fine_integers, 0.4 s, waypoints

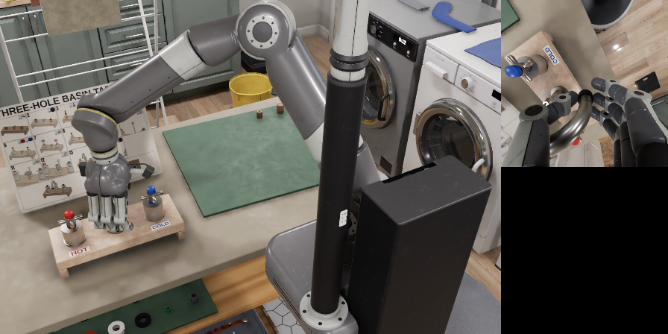R 420 418 171, 0 0 -100, -83 56 0, 25, tips 0 -23 176, 30 20 177, 0 25 179, -30 19 177. Base. Camera -586 558 1054, 71 -35 -61, -45 -89 -2
41968,41845,17125,-14754,27735,32,2536,0,-2323,17569,3034,1995,17697,0,2543,17871,-3034,1925,17708,0,0,0

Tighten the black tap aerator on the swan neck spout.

41790,41935,17125,-2981,31277,28,2930,0,-2551,17557,3034,2280,17696,0,2621,17856,-3034,2331,17709,6,3,-10
